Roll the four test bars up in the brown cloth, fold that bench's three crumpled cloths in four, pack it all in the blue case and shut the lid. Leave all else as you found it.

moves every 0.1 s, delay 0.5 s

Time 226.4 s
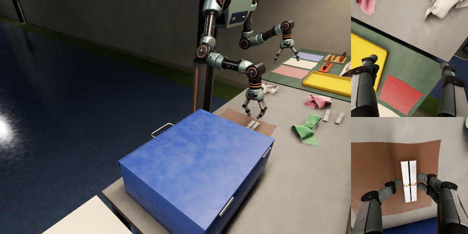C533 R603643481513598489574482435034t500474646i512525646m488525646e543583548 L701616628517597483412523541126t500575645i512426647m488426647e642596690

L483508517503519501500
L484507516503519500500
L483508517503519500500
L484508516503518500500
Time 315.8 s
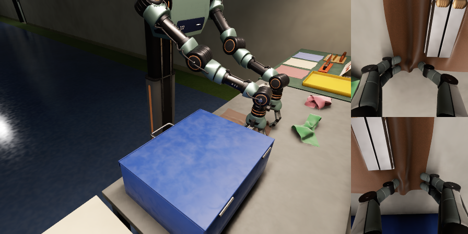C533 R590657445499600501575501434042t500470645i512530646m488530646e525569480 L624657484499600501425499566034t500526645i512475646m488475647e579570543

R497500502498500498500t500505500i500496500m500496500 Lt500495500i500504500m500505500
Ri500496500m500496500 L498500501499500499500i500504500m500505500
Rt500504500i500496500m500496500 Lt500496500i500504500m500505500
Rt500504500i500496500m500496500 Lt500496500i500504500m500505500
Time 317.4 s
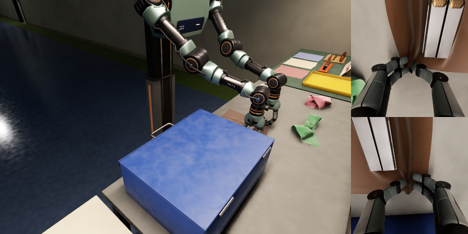C533 R590657445502600499575498434010t500485645i512513646m488513646e523572483 L623657484501600498425502566000t500509646i512492647m488496647e576574545

Rt500505500i500496500m500496500 Lt500490497i500503498m500507497
Rt500505500i500496500m500496500 Lt500488496i500504497m500508496
Rt500505500i500496500m500496500
Rt500501499i500495500m500495500
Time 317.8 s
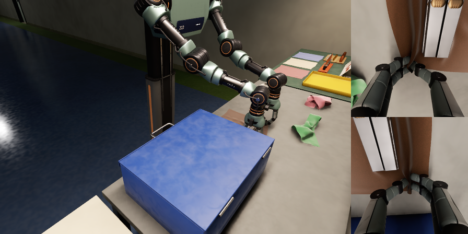C533 R590657445502600499575498434002t500490646i512509646m488509646e523572483 L623657484501600498425502566000t500510646i512497647m488497648e576574545

Ri500494500m500494500
Rt500506497i500496498m500497498
Rt500510496i500495497m500495497
Rt500513495i500494496m500495496
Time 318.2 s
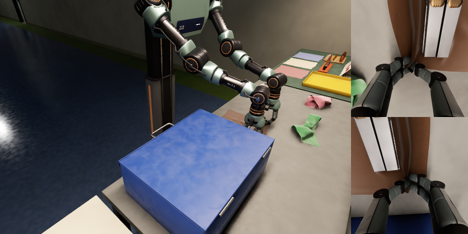C533 R590656445502600499575498434000t500493647i512506647m488506647e523572483 L623657484501600498425502566000t500508646i512496647m488497647e576574545

Rm500494497
Rt500511496
hold
Rt500515493i500489495m500489495 Lt500485493i500509496m500512495
Rt500522488i500483492m500484492 Lt500478488i500515492m500518491
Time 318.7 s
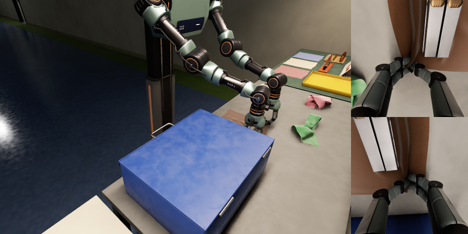C533 R590657445502600499575498434000t500493646i512505647m488505647e523573483 L623657484501600498425502566000t500508646i512496647m488497647e576574545

Rt500525485i500481490m500481490 Lt500475486i500517491m500520489
hold
Lt500476486
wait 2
R498498499501500498500 L500498501499500500500
R498496500501500497500 L499496502497500501500
R497494501501500496500 L499493502496500501500
R497492502501500496500 L498492503496500501500
R496492502502499496500 L497492503496500501500
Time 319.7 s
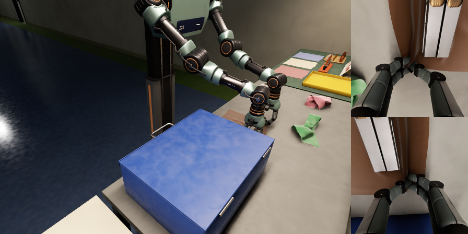C533 R590657445502600499575498434000t500495646i512505647m488505647e523573483 L623657484501600498425502566000t500507646i512497646m488498647e576574545

R497492501502499496500 L498493503496501501500
R498493501501500496500 L499492501495501501500
R498493501501500496500 L499493502496500501500
R498493502502500496500 L498493502496500501500
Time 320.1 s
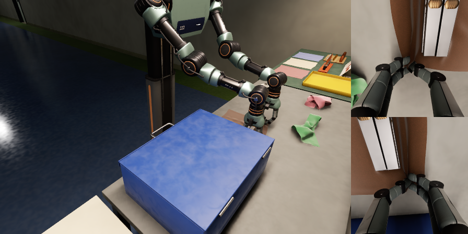C533 R589655445507600501575495434000t500495646i512505647m488505647e519577485 L623655484499600494425504566000t500507646i512497646m488498647e574577548

R497493502502500496500 L498493503496500501500
L499495502
hold
hold
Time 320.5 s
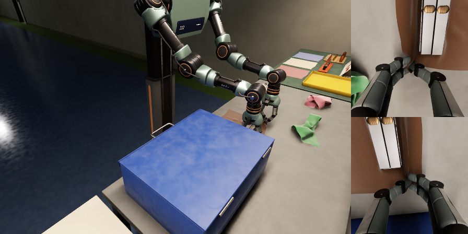C533 R589653446512599503575493435000t500495646i512505647m488505647e515580487 L622652485498599488425507566000t500507646i512497646m488498647e572580551

hold
R501500499499500501500 L501500500501500499500
R502501498499500502500 L502502499502500499500
R502502497499500503500 L502503498503500499500
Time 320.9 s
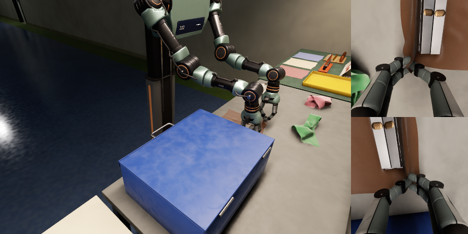C533 R588651446516599505575491434000t500495646i512505647m488505647e513582488 L622651485497599484425508566000t500507646i512497646m488498647e571582553

R502503497499500503500 L503503497503500499500
R503503497499500503500 L503503497503500499500
R503503497498500503500 L503502498503500499500
R502502497498500503500 L503502498503499499500
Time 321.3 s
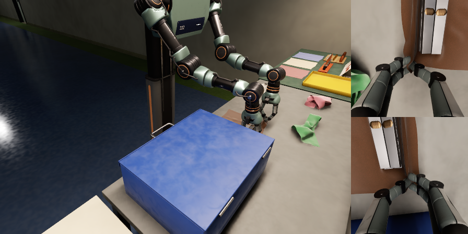C533 R589652446514599504575492434000t500495646i512505647m488505647e515581487 L623652485498599486425508566000t500507646i512497646m488498647e571581552

R502502498498500503500 L503502498503499498500
R502501498498501503500 L503502498503500498500
R502502499498501503500 L502502497503500498500
R502502499498500502500 L502502498503500499500
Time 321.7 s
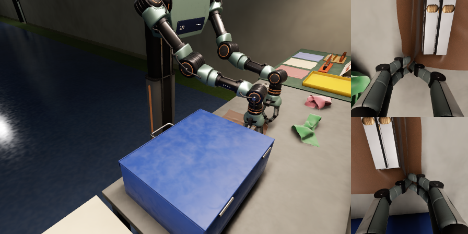C533 R590654444510600502575494435000t500495646i512505647m488505647e519577484 L624654483499600490425505566000t500507646i512497646m488498647e574577549

R502501499498500502500 L502502498503500499500
R501500499 L501500500502500499500
R499499500
hold
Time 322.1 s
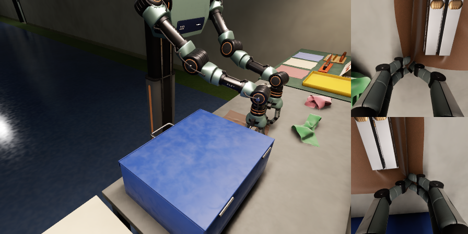C533 R592655443505600499575496434000t500495646i512505647m488505647e523572481 L626655482501600495425504566000t500507646i512497646m488498647e578573545

L499498501
hold
hold
hold
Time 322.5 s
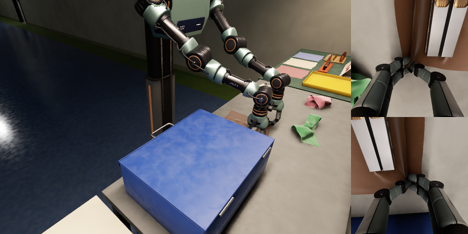C533 R593656442503600498575496434000t500495646i512505647m488505647e525569480 L626656481502600498425503566000t500507646i512497646m488498647e580569543

hold
hold
Rt500521487i500484491m500484491 Lt500479488i500514492m500516491
R499498500t500506494i500497496m500497496 Lt500493494i500501497m500502496
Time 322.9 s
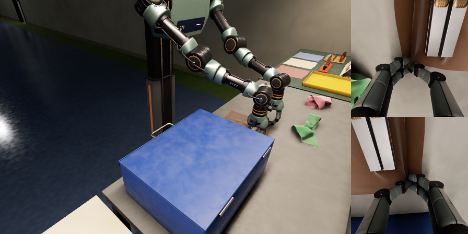C533 R592656442503600498575496434000t500495646i512505647m488505647e525569480 L626656481502600498425503566000t500507646i512497646m488498647e580569542

Rt500487499i500514499m500514499 L499498501t500512499i500484500m500484499
Rt500479500i500521500m500521500 Lt500520500i500478501m500478500
Rt500477501i500523501m500523501 Lt500522501i500477501m500476500
Rt500486501i500513501m500513501 L498498502t500513501i500487501m500486501
Rt500495500i500505500 Lt500504500i500495500m500494500
Rm500500501
Rt500501500m500499500
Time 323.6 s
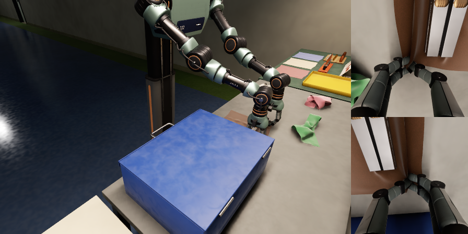C533 R593656442503600498575496434003t500490644i512510645m488510645e525569479 L627656481502600498425503566003t500511644i512491645m488491645e580569542

R499497502m500499500 L499497501
R499495501 L499495501500499499500
R499493500499502500500 L500492501499498499500m500501500
R498490500499503499500 L500490501498497499500
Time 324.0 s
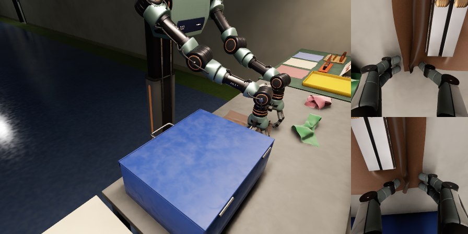C533 R593656442503600498575496434037t500472645i512526646m488527646e525569479 L627656481502600498425503566037t500528645i512474647m488474646e580569542

R498487501498504498500 L500488501498496498500
R498486500498505497500 L500487501498495498500
R499487499499507498500 L500488501498493499500
R499491499499510498500 L501490501498490499500
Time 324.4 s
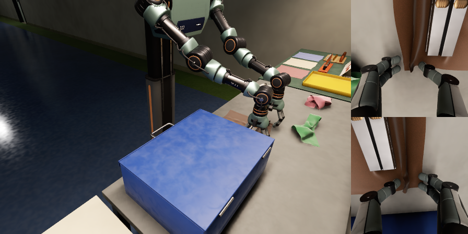C533 R593655442503600497575496433036t500473645i512526646m488526647e525569480 L627655481503600498424504565037t500527645i512474647m488473646e579570543

R500495499500513498500 L500494500498487500500
R500498500501515498500 L501497500498485500500
R500498500501517498500 L501499500498483501500
R500499500501518498500 L500500500498482501500
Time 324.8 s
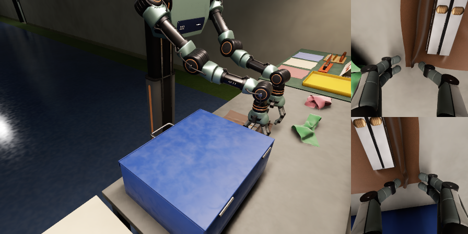C533 R593650442506600495569492428036t500473645i512526646m488526647e522574484 L627650481505600495419507559036t500527645i512474647m488474646e576574545

R500499500501518498500 L500499500498482501500
R500499500501518498500 L499499500498482501500
R500500500501518499500 L500499500498482501500
R500500500501518499500 L500500500498482501500
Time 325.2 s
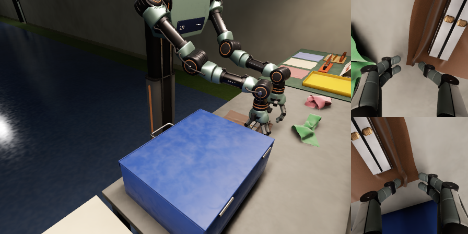C533 R593649441508600494552491415036t500473645i512526646m488526647e521575485 L628649481506600493409508540036t500527645i512474647m488474646e575575546

R500499499501518498500 L500500500499482501500
R500499499501518498500 L500499500498482501500
R500499500501518498500 L500499499498482500500
R500499500501518498500 L500499500498482500500
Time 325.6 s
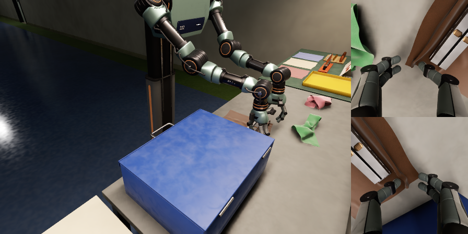C533 R594649441508599494528492404036t500473645i512526646m488526647e521574484 L628649480507599492401508514036t500527645i512474647m488474646e575575546

R500499500501518498500 L500499499498482501500
R500499500501518498500 L500499500498482501500
R500499500501518498500 L500499500498482501500
R500500500501518498500 L500500500498482501500
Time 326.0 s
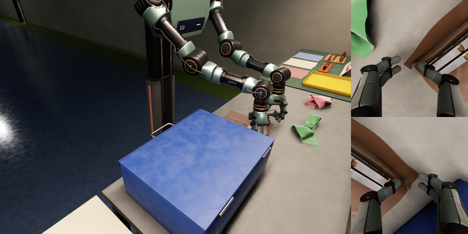C533 R594649440509599493502493400036t500473645i512526646m488526647e522574484 L629649480507599492401506488036t500527645i512474647m488474646e575575546

R500499500501518498500 L500499500498482501500
R500499500501518498500 L500499500498482501500
R500499500501518498500 L500499500498482501500
R500500500501518498500 L500499499498482500500
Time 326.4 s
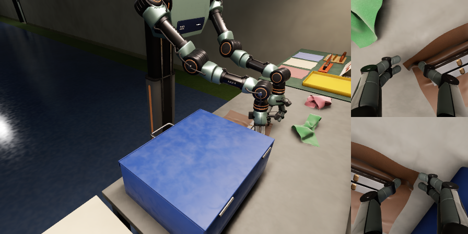C533 R595650440510599493475495403036t500473645i512526646m488526647e522574484 L629650479508599491408504462036t500527645i512474647m488474646e575574546

R500500500501518498500 L500499500498482500500
R500499501501514499500 L499500500499486501500
R500498501500508499500
R499498501500502500500 L500498501500498500500
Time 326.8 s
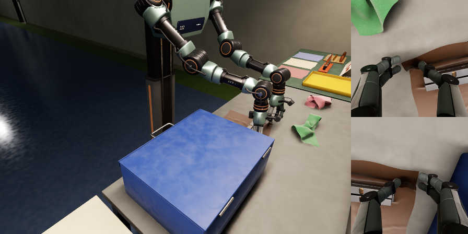C533 R595650439510599492450498413036t500473645i512526646m488526647e522574484 L630650479509599491421501439036t500527645i512474647m488474646e576574545

hold
hold
R502503501499500498500t500501500i500499500m500499500 L497502501500500501500t500499500i500501500
R505506500498500497500t500506499i500496499m500495499 L494506500499500502500t500494499i500505499m500504499
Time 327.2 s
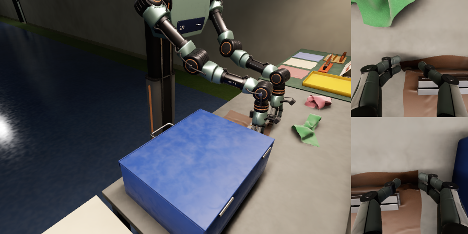C533 R596650439510599491434500425036t500473645i512526646m488526647e522573484 L630650478510599491434500425036t500527645i512474647m488474646e576573545

R506507500498500497500t500502500i500498500m500498500 L494507500499500503500t500498500i500502500m500501500
R505506500498500497500t500507498i500494499m500494499 L494507500500500503500t500493498i500506499m500506499
R504505501498500497500t500498501i500500501m500501501 L495505500t500502501i500499501m500499501
R502504501 L496504500500501501500t500502501
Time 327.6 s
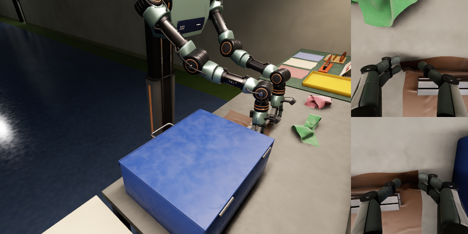C533 R596650439511599490434500425036t500473645i512526646m488526647e522573484 L630650478510599491434500425036t500527645i512474647m488474646e576573545

R500503501499500499500 L497504501
R499503501 L498503501i500499500
R498503501i500501500m500501500 L499503501
R498503501 L499502501
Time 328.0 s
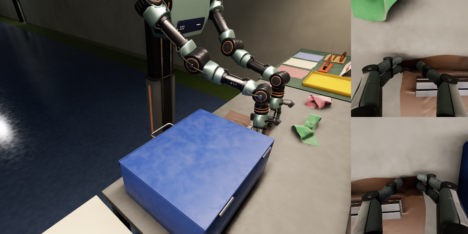C533 R599654439515598488434501425027t500478644i512522646m488522646e523572483 L628654478506599491434497425027t500522644i512478646m488478646e577572544

hold
hold
hold
R499500502 L498499500
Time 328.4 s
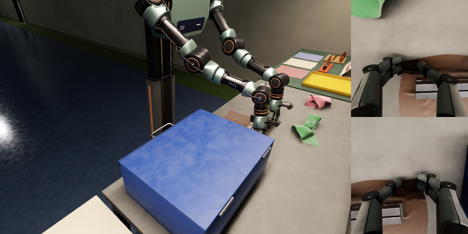C533 R599656439516598487434500425032t500475646i512524647m488524647e524571482 L627656477505599491434497425032t500525646i512476647m488476647e579571543

R500500502
R500500503 L497499499
R501500503 L497499499
R501500504 L497499499
L498499500
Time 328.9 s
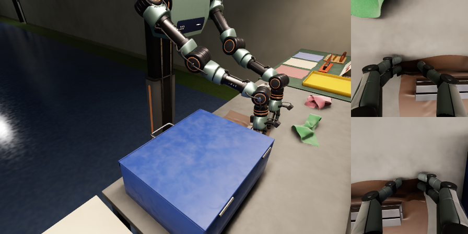C533 R599656439516598487434500425033t500475646i512525647m488524647e524571482 L627656478506599491434497425033t500525646i512476647m488475647e579570543

R500500504 L498499499
R500500504m500499500 L498499499m500501500
R500500505 L497499499
R500500504 L497499500
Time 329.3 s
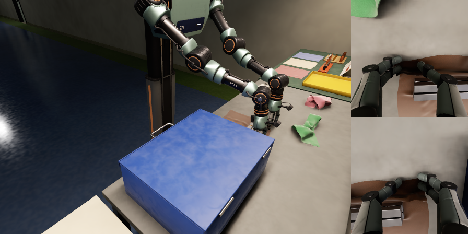C533 R600656439516598486434500425033t500475646i512525647m488525647e525570482 L626656477506599491434497425033t500525646i512476647m488475647e579569542

R500500504 L497499500
R500500504 L497499500
R500500504m500498500 L497499499
R500500504
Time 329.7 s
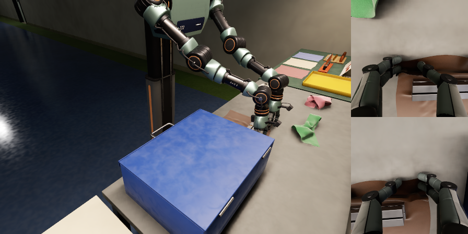C533 R601656440516598486434500425033t500475646i512525647m488525647e525570482 L626656476506599491434497425033t500525646i512476647m488475647e579569542

R501500504 L498499499
R501500504 L497499499
R500500504
R500500504 L497499500
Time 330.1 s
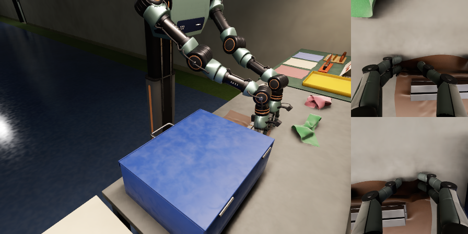C533 R601656441515598486434500425033t500475646i512525647m488525647e526569482 L625656475506599491434497425033t500525646i512476647m488475647e579568541

R500500504 L497499500
L497499499
R499500503 Lm500501499
hold
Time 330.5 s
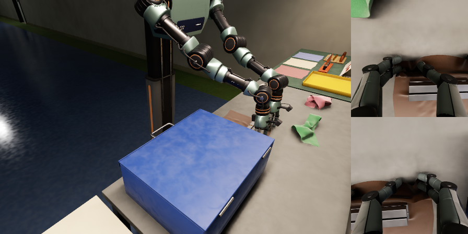C533 R602656442516598486434500425033t500475646i512525647m488525647e527568482 L625656474506599491434497425033t500525646i512476647m488475647e579567540

hold
hold
R498499502 Lm500499501
R498498501 L499497501
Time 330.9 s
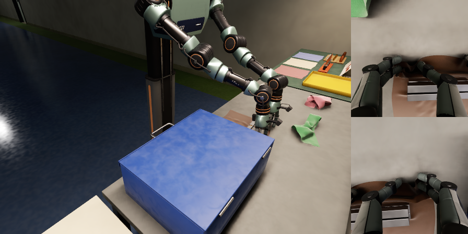C533 R603656442516598486434500425033t500475646i512525647m488525646e527567482 L624656474506599491434497425032t500525646i512476647m488476647e579567540

R497497501501500500500 L499497502499500501500
R496497500 L498497503
R495497501502500500500m500501500 L497498504499500501500
R494498501 L496498504499500502500
R494498501502499500500 L497498504
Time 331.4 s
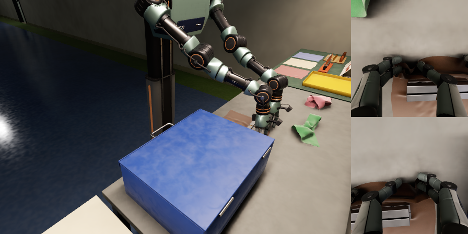C533 R603656442516598487434500425032t500475646i512525647m488524646e527568482 L624656474505599491434497425032t500525646i512476647m488476646e579567540

R494499501502499500500 L498498504500500501500
L498499504500500501500
hold
hold
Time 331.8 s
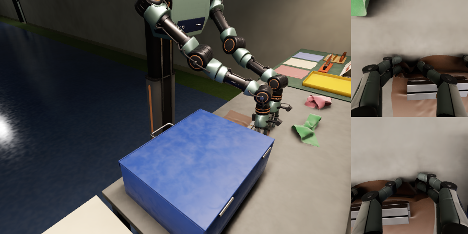C533 R602656442515598489434502425033t500475646i512525647m488524647e526569482 L624656474503599489434494425033t500525646i512476647m488475647e578569541

L499498501
R498498501
hold
hold
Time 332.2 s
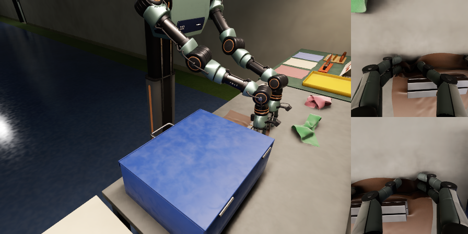C533 R600656442515598491435503424033t500475646i512525647m488524647e525570482 L623656475502599489434493425033t500525646i512476647m488475647e578570542

hold
Rt500505500i500495500m500495500 Lt500495500i500505500m500505500
hold
Rt500505500i500495500m500495500 Lt500495500i500505500m500505500
Rt500505500i500495500m500495500 Lt500495500i500505500m500505500
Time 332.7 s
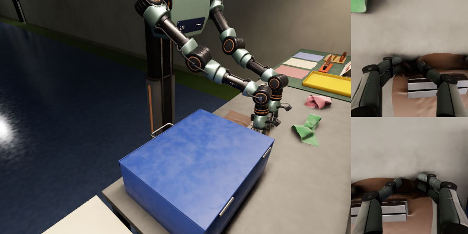C533 R600656442515598491435503424033t500475646i512525647m488524647e525570482 L623656475502599489434493425033t500525646i512476647m488475647e578570542

Rt500505500i500495500m500495500 Lt500495500i500505500m500505500
Rt500505500i500495500m500495500 Lt500495500i500505500m500505500
Rt500505500i500495500m500495500 Lt500495500i500505500m500506500
Rt500505500i500495500m500495500 Lt500495500i500505500m500506500
Rt500505500i500495500m500495500 Lt500495500i500506500m500506500
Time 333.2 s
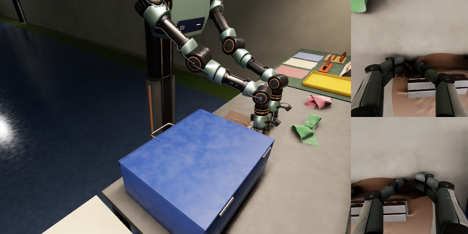C533 R600656442515598491435503424022t500480646i512519647m488519647e525570482 L623656475502599489434493425022t500520646i512481647m488481647e578570542

Rt500505500i500494500m500495500 Lt500495500i500506500m500506500
Rt500505500i500494500m500495500 Lt500495500i500506500m500506500
Rt500505500i500494500m500495500 Lt500495500i500506500m500506500
Rt500505500i500494500m500495500 Lt500494500i500506500m500506500
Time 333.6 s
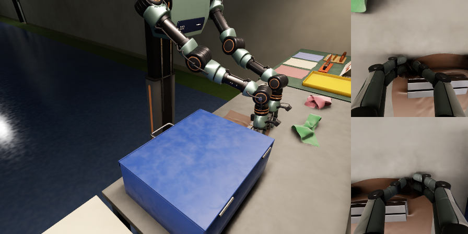C533 R600656442515598491435503424010t500486646i512513647m488513647e525570482 L623656475502599489434493425010t500514646i512487647m488487647e578570542

Rt500505500i500494500m500494500 Lt500494500i500506500m500506500
Rt500505500i500494500m500494500 Lt500496499i500503499m500504499
Rt500504498i500496498m500496498 Lt500489495i500508496m500510495
Rt500515493i500489495m500488495 Lt500480489i500515492m500517491
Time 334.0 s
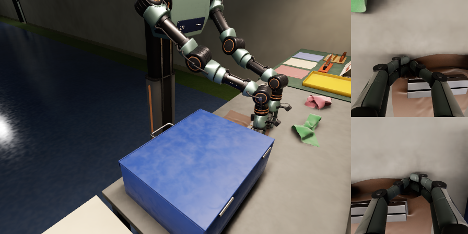C533 R600656442515598491435503424000t500492646i512507647m488508647e525570482 L623656475502599489434493425000t500508646i512494647m488493647e578570542

Rt500522488i500483491m500482491 Lt500474484i500520489m500522488
Rt500524487i500483491m500481490 Lt500475485
Rt500523487i500483491m500481490 Li500517491
Rm500481490
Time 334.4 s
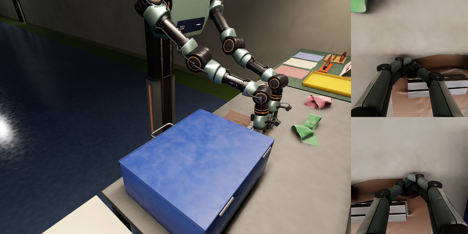C533 R600656442515598491435503424000t500494647i512503648m488506648e525570482 L623656475502599489434493425000t500506647i512497647m488495648e578570542

Rt500522486m500480490
hold
Rt500523486i500483491 Li500515491
Ri500483490m500480489
R498497501501500500500 L499497502499500500500
R496495502503500499500 L499495503498500501500
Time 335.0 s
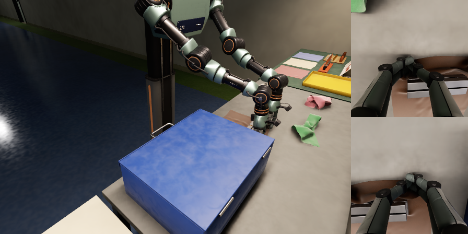C533 R600656442515598491435503424000t500497646i512500646m488505647e525570483 L623656475502599489434493425000t500505646i512501646m488495648e578570542

R495493502504500498500 L498493504496500502500
R494493503505500497500 L499492504496500503500
R495492502505500497500 L498492504496500503500
R495492502505499497500 L499491503496500503500
R495493502505499498500 L498492503496501503500
R495493502505499497500 L499492503496501502500
R496494502 L499494502497500502500
